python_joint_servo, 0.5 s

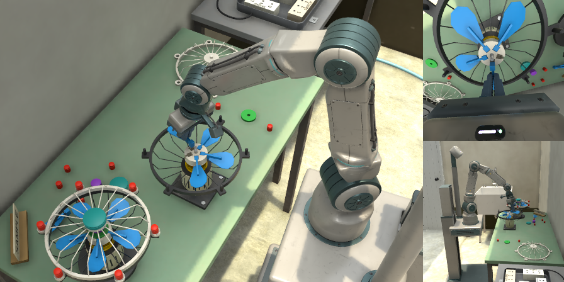R joints -32 7 -34 125 -3 35 26, 479 -20 190, 24 -10 -96, 42 91 1, 3. Torso joints 481. Base. Camera 97 746 1199, 24 -59 -77, -93 -37 0
arm.servo_j([-0.558, 0.121, -0.587, 2.181, -0.053, 0.614, 0.460])
arm.gripper.move(0.003)
torso.move(0.481)
base.move(0.000, 0.000, 0.000)

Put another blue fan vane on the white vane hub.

arm.servo_j([-0.559, 0.130, -0.587, 2.189, -0.059, 0.603, 0.471])
arm.gripper.move(0.001)
